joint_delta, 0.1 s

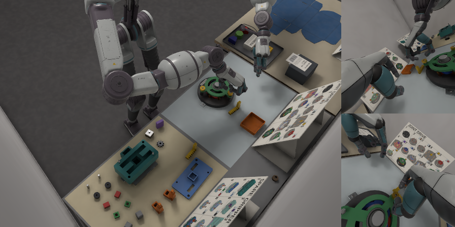R joints 76 30 -88 111 33 -68 64, 610 84 939, 2 1 -100, 90 43 2, 18, tips 24 31 133, 26 84 135, 9 55 93. L joints 82 74 -103 113 -46 -1 119, 618 261 967, 34 -32 -88, -65 59 -47, 18, tips 22 -31 153, 23 -85 155, 9 -54 92. Torso joints 553. Base. Camera 1150 -829 2249, -40 38 -83, 66 75 3

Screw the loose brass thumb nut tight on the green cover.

R523503487475568586372494t500505500i501495500m500500500 L499500501499500500500501t500500500i500499500m500500500 B500500500
